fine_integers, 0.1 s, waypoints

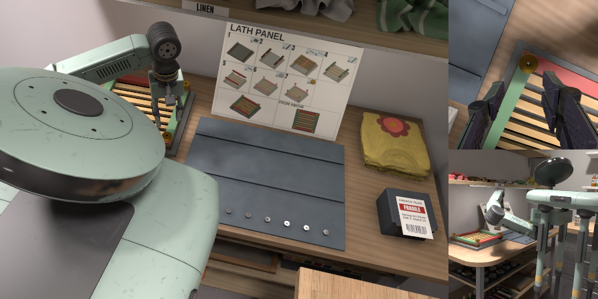R 550 59 932, 0 0 -100, -50 86 0, 45. Base. Camera -114 -239 1682, 62 12 -77, 28 -96 8
55011,5879,93174,-8185,30312,-2,4546,0,0,0

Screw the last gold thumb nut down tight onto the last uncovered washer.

55854,5981,93393,-8215,30287,25,4546,15,-17,-5
